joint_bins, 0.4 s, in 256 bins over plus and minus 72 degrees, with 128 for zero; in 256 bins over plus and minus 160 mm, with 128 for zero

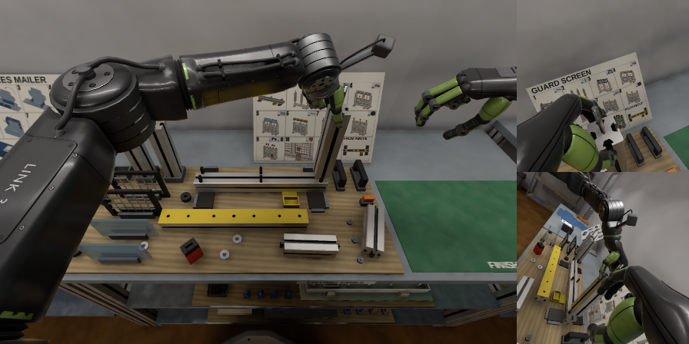R joints 64 72 -41 85 128 -81 -55, 465 -342 344, 12 32 -94, 32 88 34, 46, tips 15 16 124, 23 77 125, 6 77 125, -10 40 66, -21 39 59. L joints 97 -2 -91 70 65 -60 88, 570 -188 292, 0 -42 -91, -100 2 -1, 37, tips 15 -21 124, 25 -73 125, 6 -73 125, -10 -43 56, -22 -42 51. Torso joints 460. Base. Head 0 49. Camera 103 -4 626, 66 0 -75, 0 -100 0

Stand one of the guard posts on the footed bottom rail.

128 128 128 128 128 128 128 123 128 128 128 128 128 128 128 128 128 128 128 128 128 128 128 127 128 124 128 127 131 131 59 128 128 128 128 128 128 128 128 128 128 128 128 128 128 128 127 128 128 128 128 128
